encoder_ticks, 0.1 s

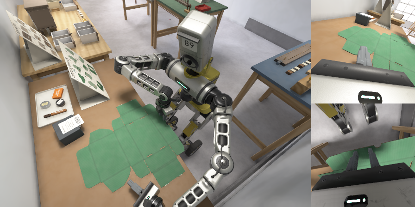R joints 105 10 -95 123 -78 80 -62, 252 16 30, 0 0 -100, 13 99 0, 30. L joints 81 43 -97 46 -3 71 -101, 608 219 58, 24 -95 -20, -97 -24 0, 0. Torso joints 233. Base. Camera 622 379 806, -40 -47 -79, -79 62 3
3246,2166,971,3446,1160,2963,1347,30,2973,2537,940,2572,2014,2855,900,0,233,0,0,2048

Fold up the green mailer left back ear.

3232,2172,951,3461,1136,2952,1354,30,2972,2537,940,2572,2014,2855,899,0,233,0,0,2048
